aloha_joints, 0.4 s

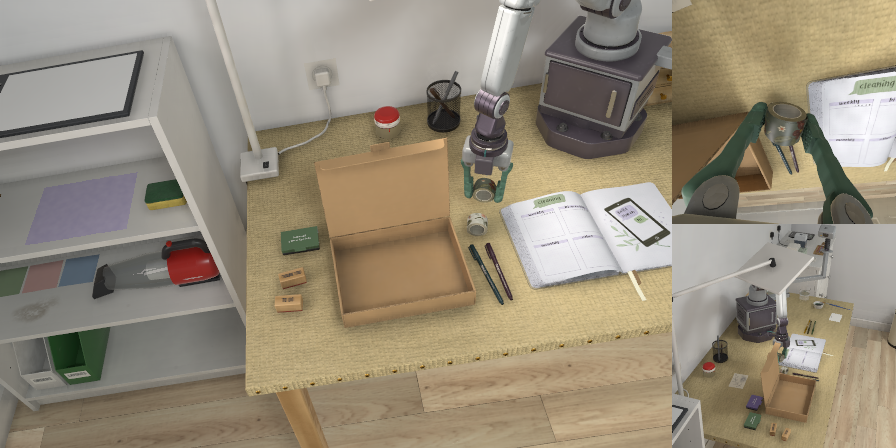R joints 8 49 114 0 16 -28, 386 -56 85, 1 0 -100, -34 94 -1, 41. Camera 1147 333 949, -45 -50 -74, -63 77 -13
[0.143, 0.858, 1.988, -0.003, 0.285, -0.488, 0.41]

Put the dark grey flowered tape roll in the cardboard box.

[0.116, 0.864, 1.910, -0.041, 0.361, -0.370, 0.36]
